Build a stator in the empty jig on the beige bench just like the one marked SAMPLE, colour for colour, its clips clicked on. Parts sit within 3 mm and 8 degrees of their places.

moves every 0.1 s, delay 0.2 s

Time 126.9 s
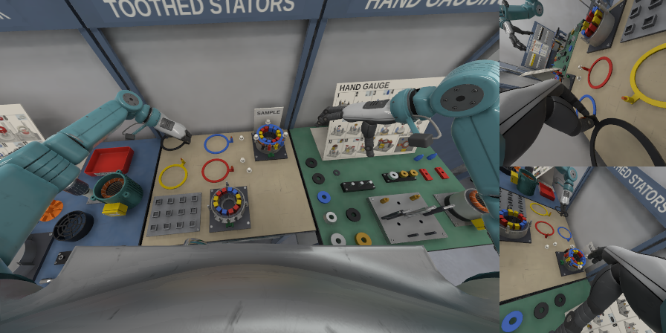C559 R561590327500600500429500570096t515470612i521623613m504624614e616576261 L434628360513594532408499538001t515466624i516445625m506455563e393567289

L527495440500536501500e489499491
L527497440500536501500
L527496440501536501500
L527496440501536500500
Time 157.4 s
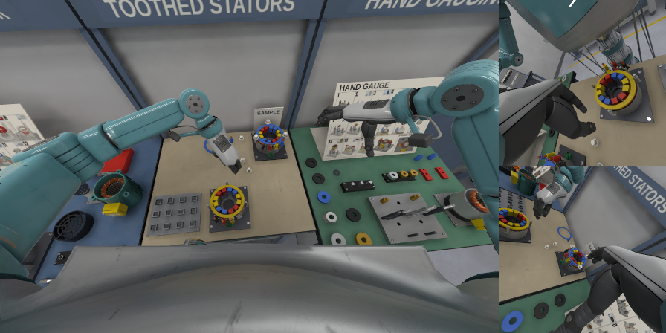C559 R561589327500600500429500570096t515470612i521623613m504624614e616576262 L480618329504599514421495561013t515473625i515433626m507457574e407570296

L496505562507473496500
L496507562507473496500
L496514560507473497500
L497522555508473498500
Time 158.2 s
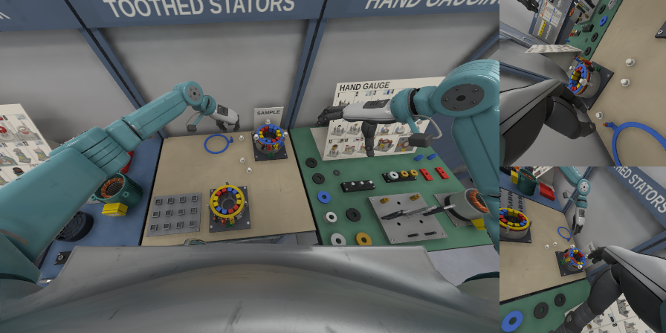C559 R561589327500600500429500570096t515470612i521623613m504624614e616576262 L477632375496595531401499489013t515473625i515433626m507457574e421574299

L501503500
hold
hold
L501500500
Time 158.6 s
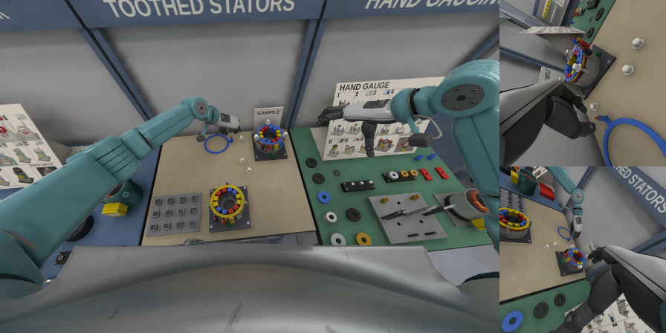C559 R561589327500600500429500570096t515470612i521623613m504624614e616576262 L476637377494594533402500481013t515473625i515433626m507457574e422575299

hold
L501500500
L501500500
hold
hold
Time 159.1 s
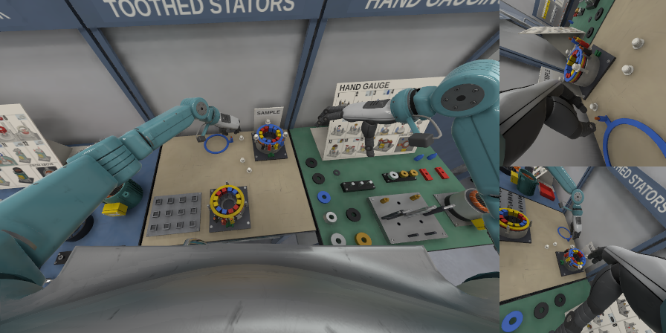C559 R561589327500600500429500570096t515470612i521623613m504624614e616576262 L477637377494594533402500482013t515473625i515433626m507457574e423575299

L500508500
L500517500
L500522499
L500519499
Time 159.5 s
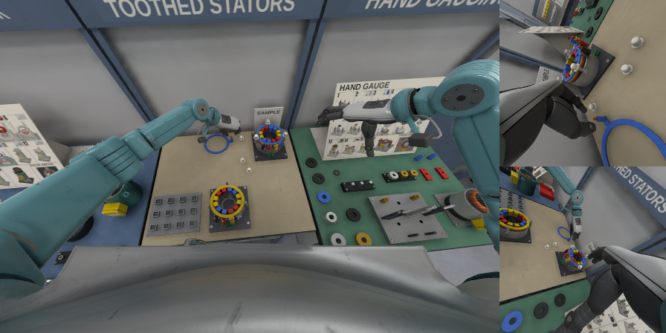C559 R561589327500600500429500570096t515470612i521623613m504624614e616576262 L477641377494594533402500482013t515473625i515433626m507457574e425576299

L499512499
hold
hold
hold
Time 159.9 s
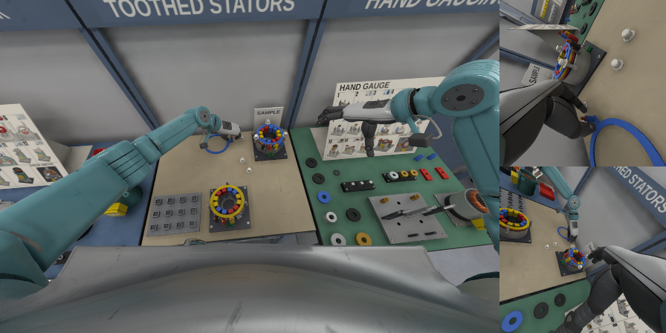C559 R561589327500600500429500570096t515470612i521623613m504624614e616576262 L477646377494594533402500482013t515473625i515433626m507457574e428578298

hold
hold
L499500501
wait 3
Lt499494500i500506500
hold
Lt500494500i501506500
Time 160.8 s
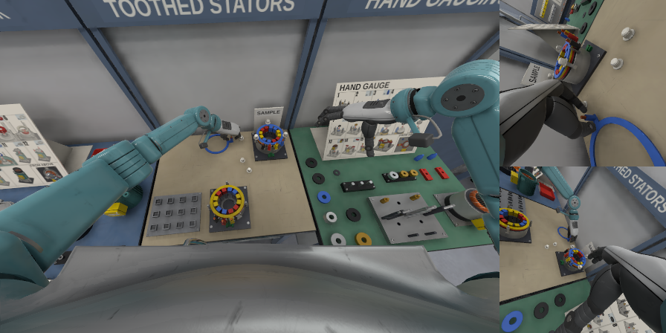C559 R561589327500600500429500570096t515470612i521623613m504624614e616576262 L477646377494594533402500482013t515473625i515433626m507457574e428578298

Lt500494500i501507500
Lt500494500i501506500
Lt500494500i500506500
Lt500496498i500504498
